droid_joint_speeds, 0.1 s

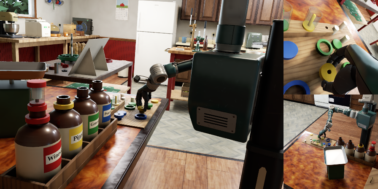R joints 105 75 -122 116 47 -66 87, 507 -355 799, 0 0 -100, 84 -54 0, 39, tips 15 19 124, 24 74 125, 6 74 125, -10 40 60, -21 39 54. Torso joints 575. Base. Camera -111 764 1202, 47 -84 -25, -86 -50 7

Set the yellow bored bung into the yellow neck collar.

[0.19, 0.01, 0.18, 0.22, 0.20, -0.33, -0.15, 0.74, -0.010, 0.005, -0.004, 0.000, 0.000, 0.000, 0.000, 0.000, 0.000, 0.000, 0.000, 0.000, 0.000, 0.000, 0.000, 0.000, 0.000, 0.000, 0.00]
